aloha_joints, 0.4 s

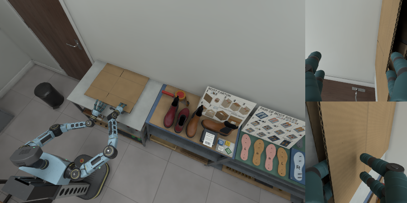R joints 95 43 -99 73 54 -43 54, 751 -290 39, 82 -6 -57, 57 -4 82, 23, tips 19 -25 131, 19 14 131, -19 14 131, -19 -24 131. L joints 61 -2 -74 66 -46 -57 95, 688 -90 91, 97 -12 20, 20 -3 -98, 112, tips 18 66 131, 19 -66 131, -19 -66 131, -19 65 132. Torso joints 534. Base. Camera 207 -786 1482, 42 15 -89, 33 -94 0
[1.072, -0.041, -1.287, 1.150, -0.796, -0.988, 1.659, 1.00, 0.018, 0.066, 0.131, 0.019, -0.066, 0.131, -0.019, -0.066, 0.131, -0.019, 0.065, 0.132, 1.664, 0.748, -1.736, 1.274, 0.938, -0.758, 0.937, 0.21, 0.019, -0.025, 0.131, 0.019, 0.014, 0.131, -0.019, 0.014, 0.131, -0.019, -0.024, 0.131, 0.534, 0.000, 0.000, 0.000]

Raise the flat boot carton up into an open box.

[1.089, -0.098, -1.309, 0.979, -0.894, -0.933, 1.797, 1.00, 0.018, 0.066, 0.131, 0.019, -0.066, 0.131, -0.019, -0.066, 0.131, -0.019, 0.066, 0.132, 1.650, 0.760, -1.738, 1.298, 0.915, -0.756, 0.961, 0.15, 0.019, -0.026, 0.131, 0.019, 0.006, 0.131, -0.019, 0.006, 0.131, -0.019, -0.025, 0.131, 0.534, 0.000, 0.000, 0.000]
